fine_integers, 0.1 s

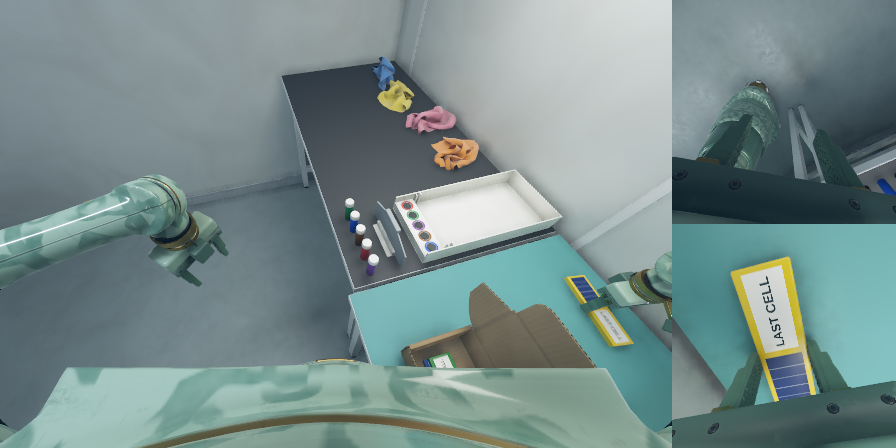R 295 -673 19, 0 -1 -100, -12 99 -1, 51. L 336 274 171, 1 0 -100, 88 -48 1, 71. Base. Head 0 55. Camera 98 0 667, 57 0 -82, 0 -100 0
29503,-67287,1903,-1820,31319,-129,5083,33566,27426,17085,26998,15956,75,7082,0,0,0,14,9600

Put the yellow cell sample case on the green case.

29529,-67304,4248,-1816,31315,-137,4194,33572,27457,17083,26994,15953,77,7082,20,-2,3,26,9593
